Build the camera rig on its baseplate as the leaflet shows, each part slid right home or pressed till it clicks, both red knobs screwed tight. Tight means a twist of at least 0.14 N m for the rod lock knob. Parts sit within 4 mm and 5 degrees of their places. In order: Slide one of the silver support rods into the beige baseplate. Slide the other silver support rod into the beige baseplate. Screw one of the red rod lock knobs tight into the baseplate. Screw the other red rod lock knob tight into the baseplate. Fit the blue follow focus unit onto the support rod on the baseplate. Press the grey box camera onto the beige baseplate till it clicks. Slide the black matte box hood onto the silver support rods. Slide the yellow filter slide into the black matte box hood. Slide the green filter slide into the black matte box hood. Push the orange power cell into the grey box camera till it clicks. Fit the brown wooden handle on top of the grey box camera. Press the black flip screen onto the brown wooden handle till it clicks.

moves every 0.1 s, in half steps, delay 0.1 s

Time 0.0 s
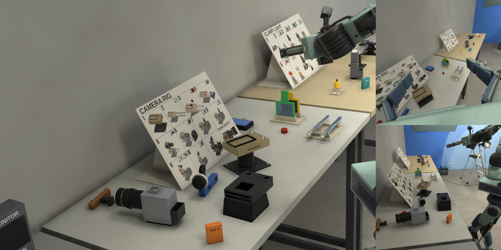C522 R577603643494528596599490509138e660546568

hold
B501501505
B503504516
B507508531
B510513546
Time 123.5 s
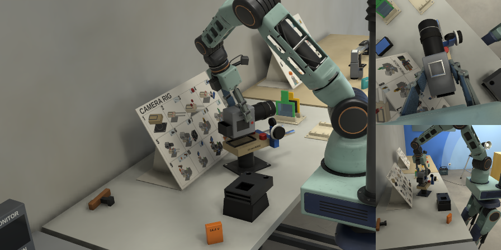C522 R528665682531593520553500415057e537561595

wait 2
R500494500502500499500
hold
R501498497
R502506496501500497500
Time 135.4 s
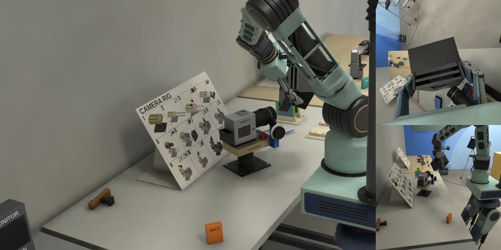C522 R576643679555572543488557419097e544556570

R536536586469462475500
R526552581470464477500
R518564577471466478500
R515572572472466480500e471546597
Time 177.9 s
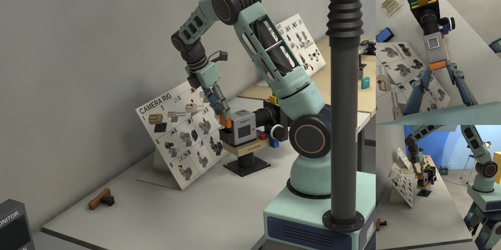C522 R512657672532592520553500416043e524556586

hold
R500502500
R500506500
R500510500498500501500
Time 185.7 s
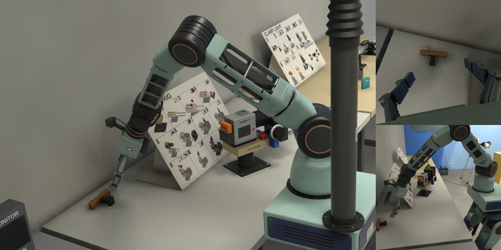C522 R424690636453585523517483597131e497573565

R453550502480534521500e470544520
R464544507489518512500
R480526506494508506500
R495508503
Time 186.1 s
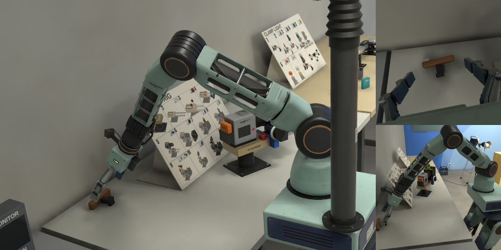C522 R415701637448582523540500592131e491582570

hold
hold
R488516503502498499500
R477532508
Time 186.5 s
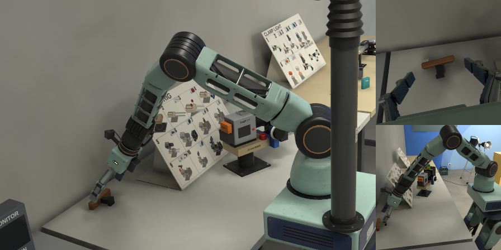C522 R415701637447582523540500591131e490583570

R473538511500498500500
R478532510
R487520506
hold
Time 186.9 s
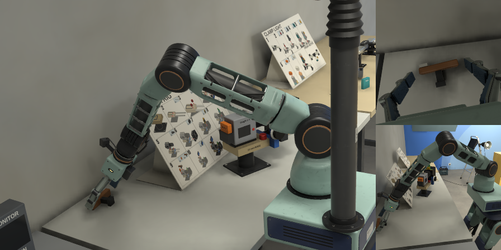C522 R410708639447582523539500592131e486590573

hold
R500498500500500500462
hold
hold
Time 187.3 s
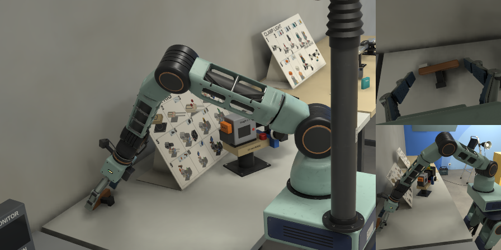C522 R409709639447582523539500592126e486591574

hold
hold
hold
hold
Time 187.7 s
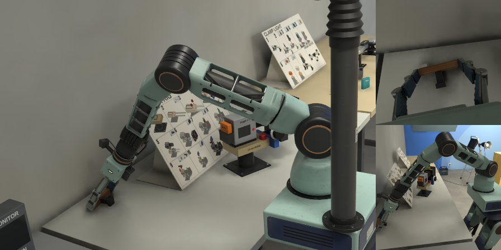C522 R409709639447582523539500592104e486591573

hold
hold
hold
R500476500
R500454500503496498500
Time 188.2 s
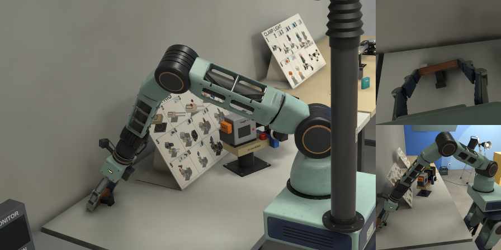C522 R409708639447582523539500592104e486591573

R504448499514478486500e507478471
R509462496523460473500e497494459
R513474494527452468500
R521482491527450468500
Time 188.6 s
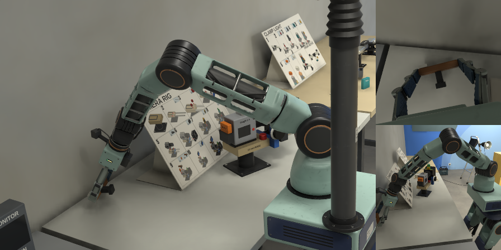C522 R411699638454586523518484597104e487587568

R524490489524450467500
R524494489521450467500
R524500489519448468500
R524502489517446467500
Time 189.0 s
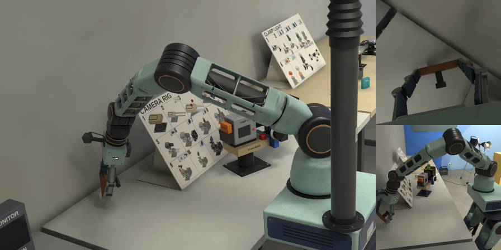C522 R416697636467592523474468591104e487587562

R521500488515446468500
R521502488512446468500
R522502490510446469500
R521500491509446467500e494512494
